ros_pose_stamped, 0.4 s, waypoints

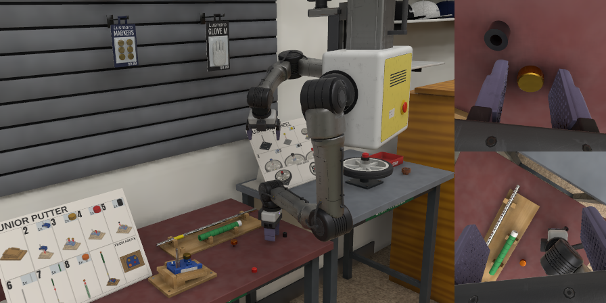R 397 -28 372, 19 -43 -88, -91 -41 0, 94. L 316 59 19, 0 0 -100, -25 97 0, 44. Base. Camera -487 1378 774, 58 -77 -27, -80 -59 -4
right_pose: {position: {x: 0.3971, y: -0.0277, z: 0.3719}, orientation: {x: 0.815, y: -0.527, z: 0.203, w: 0.133}}
right_gripper: {position: 0.0940}
left_pose: {position: {x: 0.3165, y: 0.0589, z: 0.0188}, orientation: {x: -0.126, y: 0.992, z: 0.000, w: 0.002}}
left_gripper: {position: 0.0437}
base: {forward: 0.0000, left: 0.0000, turn_left: 0.000}

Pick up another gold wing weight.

right_pose: {position: {x: 0.3971, y: -0.0277, z: 0.3720}, orientation: {x: 0.815, y: -0.527, z: 0.203, w: 0.133}}
left_pose: {position: {x: 0.3166, y: 0.0588, z: 0.0194}, orientation: {x: -0.126, y: 0.992, z: 0.000, w: 0.002}}
left_gripper: {position: 0.0187}
base: {forward: 0.0000, left: -0.0001, turn_left: 0.000}
